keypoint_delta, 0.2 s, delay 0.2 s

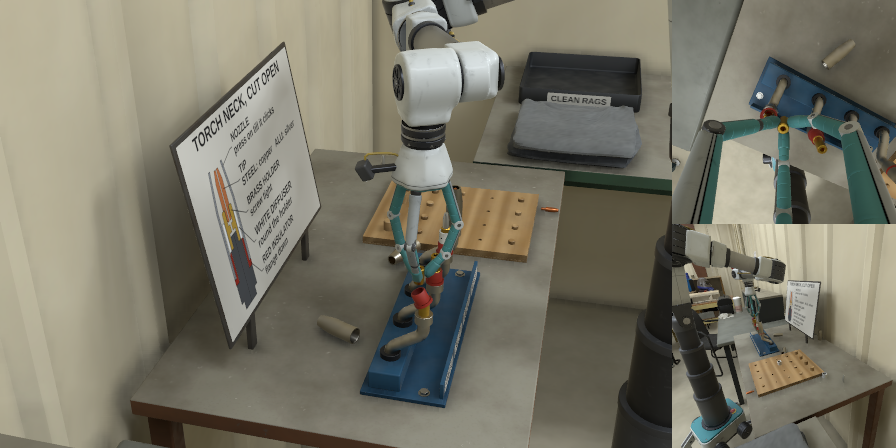R 105 683 1104, 0 100 0, 33 0 94, 10, tips 0 -12 199, 10 6 199, -9 5 199. Base. Camera 869, -1 48 88, 100 2 0

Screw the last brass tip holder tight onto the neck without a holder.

R508504477503500507495500489t500508497i491495497m509493496 B500500500
